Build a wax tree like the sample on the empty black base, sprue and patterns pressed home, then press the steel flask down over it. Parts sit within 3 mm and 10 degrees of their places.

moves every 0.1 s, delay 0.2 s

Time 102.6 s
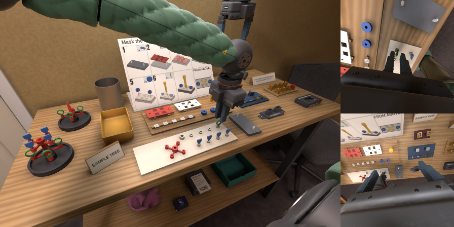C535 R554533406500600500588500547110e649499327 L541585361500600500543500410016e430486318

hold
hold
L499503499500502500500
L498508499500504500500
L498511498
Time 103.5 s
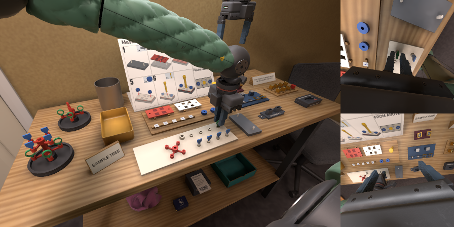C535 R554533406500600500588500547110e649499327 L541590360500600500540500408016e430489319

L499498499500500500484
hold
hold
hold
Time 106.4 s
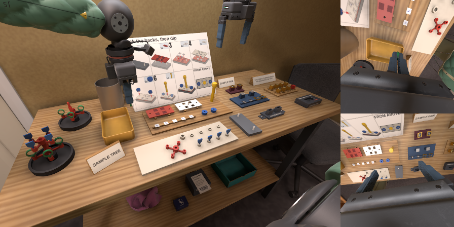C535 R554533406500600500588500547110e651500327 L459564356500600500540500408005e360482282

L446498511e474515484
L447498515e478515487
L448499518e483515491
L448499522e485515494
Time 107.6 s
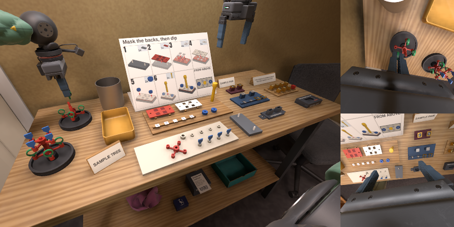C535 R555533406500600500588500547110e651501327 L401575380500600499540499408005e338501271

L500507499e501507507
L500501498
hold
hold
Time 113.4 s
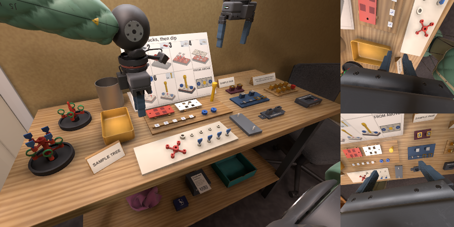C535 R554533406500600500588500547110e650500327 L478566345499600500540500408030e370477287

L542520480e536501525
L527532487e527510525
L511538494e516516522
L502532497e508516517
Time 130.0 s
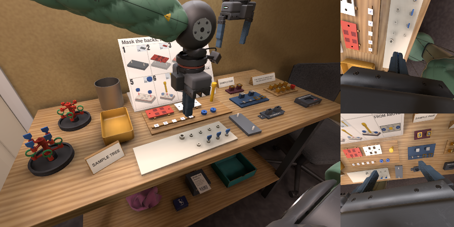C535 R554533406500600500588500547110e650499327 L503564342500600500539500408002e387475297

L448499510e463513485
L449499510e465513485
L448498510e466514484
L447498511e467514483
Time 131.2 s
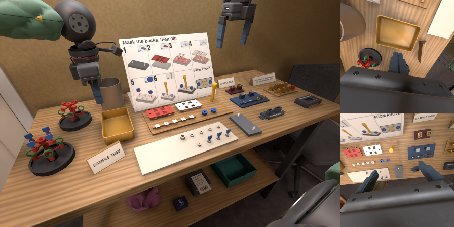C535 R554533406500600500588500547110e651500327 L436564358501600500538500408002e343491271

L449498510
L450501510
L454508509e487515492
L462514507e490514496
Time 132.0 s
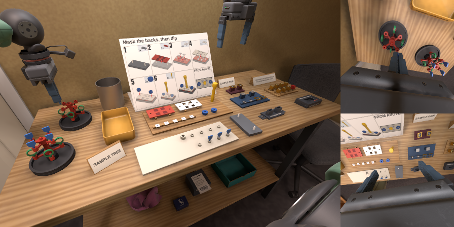C535 R555533406500600500588500547110e652501327 L401569366500600500538499408002e332500261

hold
hold
hold
hold
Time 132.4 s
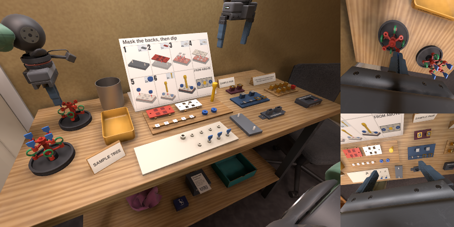C535 R555533406500600500588500547110e651501327 L401571366500600500538500408002e331501261

hold
L500500499
L500501499500499500500
L500502498
L500503498
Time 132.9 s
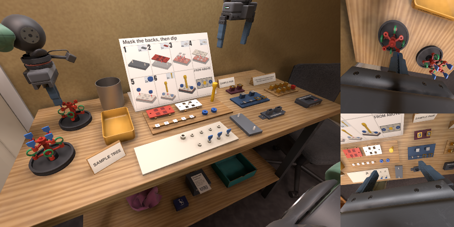C535 R555533406500600500588500547110e651501327 L401572366500600500539500408002e332501261

L500504499
L500504499
hold
hold
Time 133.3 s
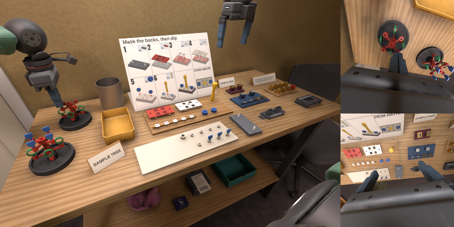C535 R555533406500600500588500547110e651501327 L401574366500600500539500408002e331502262

hold
hold
L499501498
L499503498
L500505499
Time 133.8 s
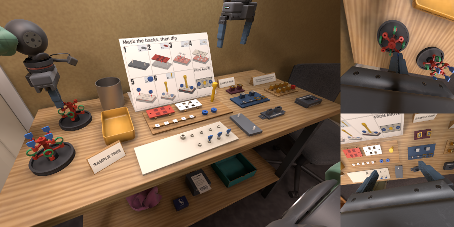C535 R555533406500600500588500547110e651501327 L401574366500600500539500408002e331502262

L500506499
L500507499
L500506499500500500500
L499501499
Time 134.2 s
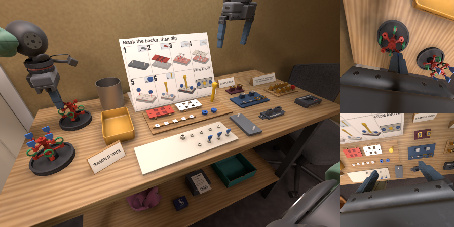C535 R555533406500600500588500547110e651501328 L401575366500600500539500408002e331503262

L499496499
L500493498
L500492498
hold
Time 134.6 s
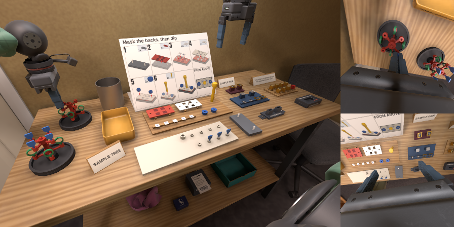C535 R555533406500600500588500547110e651500327 L401575366500600500539500408002e331503262

hold
hold
hold
L500502499
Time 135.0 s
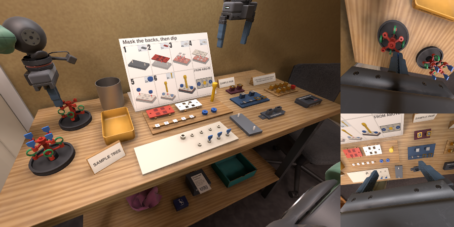C535 R555533406500600500588500547110e651501327 L401573366500600500539500408002e331502261

L500504499500500500512e502502506
L500503498e502502506
Le502501505
hold
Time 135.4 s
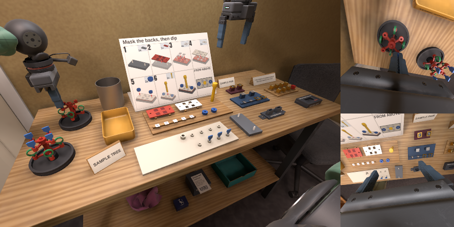C535 R555533406500600500588500547110e651501327 L401574366500600500539500408014e331502261

hold
hold
L499491499
L502482499
L513474496
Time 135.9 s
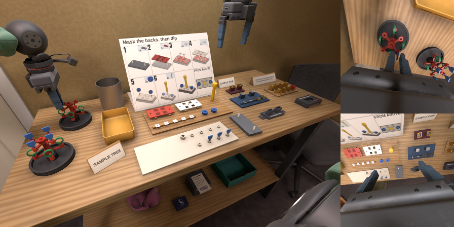C535 R555533406500600500588500547110e651501327 L401575366500600500539500408014e331502261

L526473494
L539480492e517486516
L548491490500500500503e520487521
L552497489e521490524
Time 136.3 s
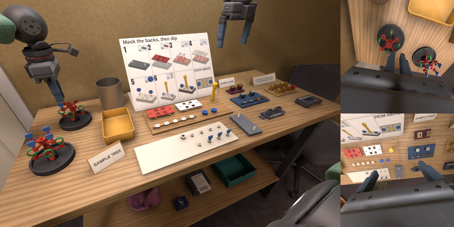C535 R555533406500600500588500547110e652501327 L407565365500600500539500408014e334497262

L552498490e522491525
L552499489e524491526
L552499489e525492527
L552499489e527492527
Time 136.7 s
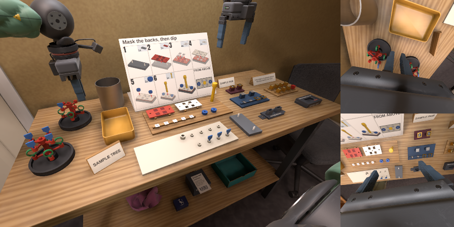C535 R555533406500600500588500547110e651500327 L431563361500600500539500408017e345489272

L553498489e529492528
L553499489e531492528
L553499489e533492527
L552498489
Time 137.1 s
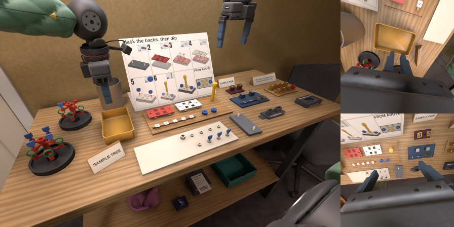C535 R555533406500600500588500547110e651500327 L454563356500600500539500408017e357484282

L551498489
L552499489
L551499489e539494525
L552499489e542493524
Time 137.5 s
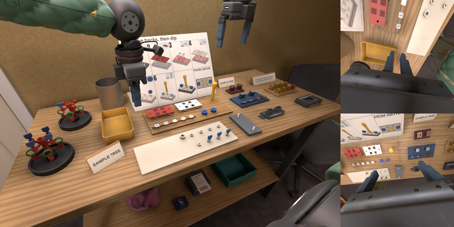C535 R554533406500600500588500547110e650500327 L477563352500600500539500408017e372480291

L554498489e544495523
L553498489e544497522
L551499490e544498521
L550501490
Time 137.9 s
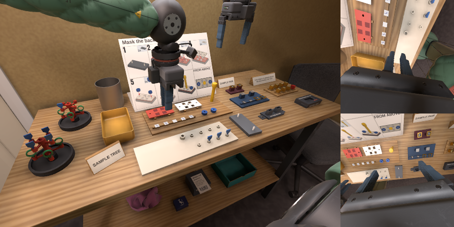C535 R554533406500600500588500547110e650500327 L500563347499600500539500408017e390476299

L549506489
L543518491
L533531493
L518539495
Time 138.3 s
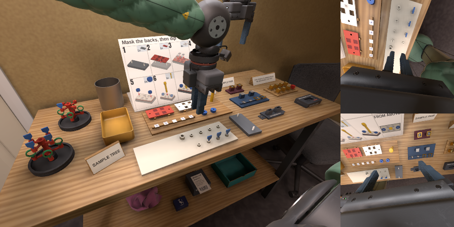C535 R554533406500600500588500547110e650500327 L522566343500600500539500408017e408476307

L505539497e515517515
L499530499
L499518498
L500507498
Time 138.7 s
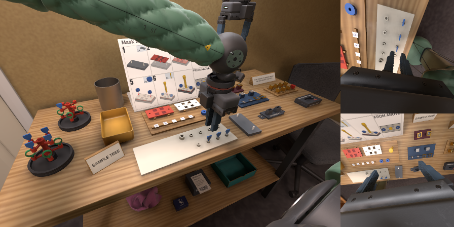C535 R554533406500600500588500547110e649499327 L528582342500600500539500408017e415481312

hold
hold
hold
hold
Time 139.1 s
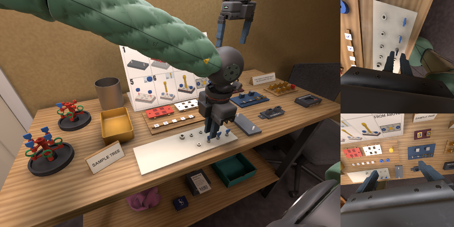C535 R554533406500600500588500547110e650500327 L528586342500600500539500408017e415482313

hold
hold
L499504499
L498509499
L498511499
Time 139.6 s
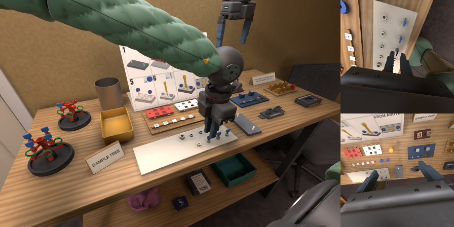C535 R554533406500600500588500547110e650499327 L528586342500600500539500408017e415482313

L499510499
L500505499
L500501498
hold
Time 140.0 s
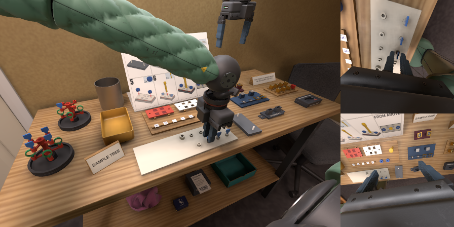C535 R554533406500600500588500547110e650499327 L528591342500600500539500408017e416484314

L500499499500499500483
hold
hold
hold
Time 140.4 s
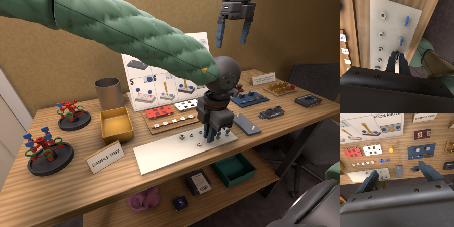C535 R554533406500600500588500547110e650499327 L528591342500600500540500408002e416484314

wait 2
L499494498
L499488498
L499479499
L500470499
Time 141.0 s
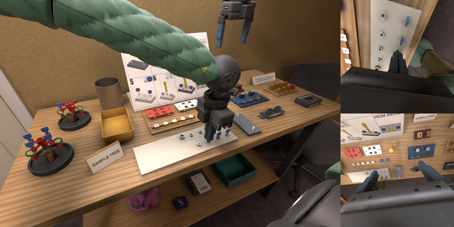C535 R554533406500600500588500547110e650499327 L528589342500600500540500408002e415483314

L500458499
L498451498e494486489
L486453500e485486486
L472461503
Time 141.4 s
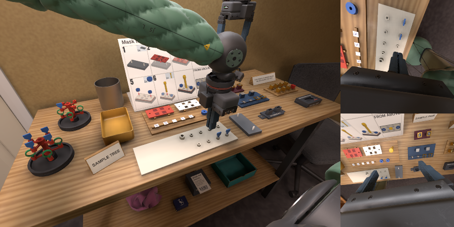C535 R554533406500600500588500547110e650499327 L528572342500600500540500408002e412477309

L458475505
L450489506
L447497507
L449498507e462508488
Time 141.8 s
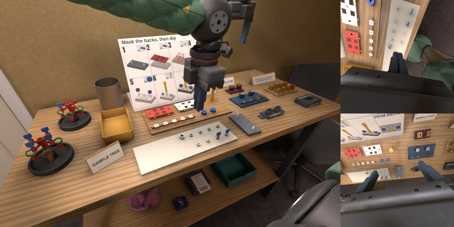C535 R554533406500600500588500547110e650499327 L511561345500600500540500408002e396475302

L448499506e462508486
L447499506e461510485
L447499506e462513485
L447499507e464513484
